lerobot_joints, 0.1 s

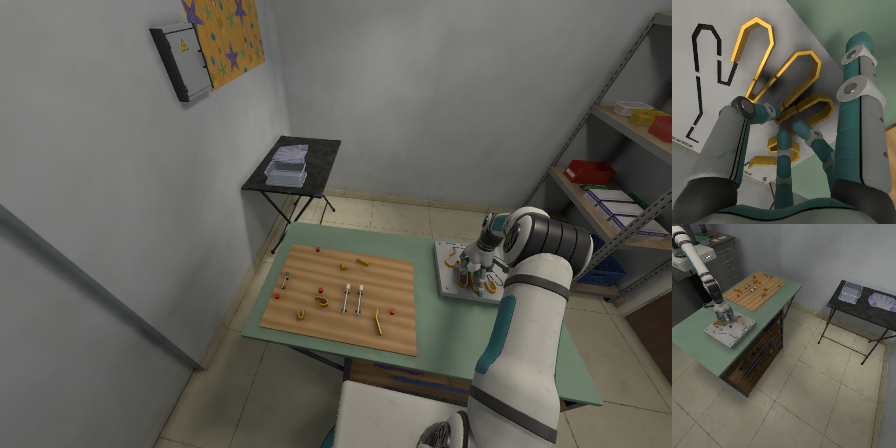R joints 18 58 72 -2 50 -97, 681 -208 903, -1 -2 -100, 18 98 -2, 24, tips 0 -21 146, 97 -32 142, 12 16 145, -11 15 145, -92 -30 144. Torso joints 763. Base. Head 11 44. Camera 24 201 1714, 70 14 -70, 20 -98 0
{"j1.pos": 18.0, "j2.pos": 57.8, "j3.pos": 72.2, "j4.pos": -1.8, "j5.pos": 50.2, "j6.pos": -96.5, "grip.pos": 15, "thumb_x.pos": 0.0, "thumb_y.pos": -20.5, "thumb_z.pos": 145.9, "index_x.pos": 97.4, "index_y.pos": -31.9, "index_z.pos": 141.7, "middle_x.pos": 11.8, "middle_y.pos": 15.7, "middle_z.pos": 145.5, "ring_x.pos": -11.4, "ring_y.pos": 15.3, "ring_z.pos": 145.3, "little_x.pos": -92.5, "little_y.pos": -29.8, "little_z.pos": 143.7, "t1.pos": 763.4, "forward.pos": 0.0, "left.pos": 0.0, "turn_left.pos": 0.0, "pan.pos": 11.4, "tilt.pos": 44.2}

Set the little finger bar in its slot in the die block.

{"j1.pos": 16.7, "j2.pos": 54.9, "j3.pos": 75.9, "j4.pos": -1.9, "j5.pos": 49.4, "j6.pos": -98.2, "grip.pos": 15, "thumb_x.pos": 0.0, "thumb_y.pos": -20.7, "thumb_z.pos": 145.9, "index_x.pos": 108.4, "index_y.pos": -34.9, "index_z.pos": 133.7, "middle_x.pos": 12.2, "middle_y.pos": 15.9, "middle_z.pos": 146.6, "ring_x.pos": -11.9, "ring_y.pos": 15.9, "ring_z.pos": 145.2, "little_x.pos": -105.5, "little_y.pos": -33.8, "little_z.pos": 135.7, "t1.pos": 763.4, "forward.pos": 0.0, "left.pos": 0.0, "turn_left.pos": 0.0, "pan.pos": 11.4, "tilt.pos": 44.2}
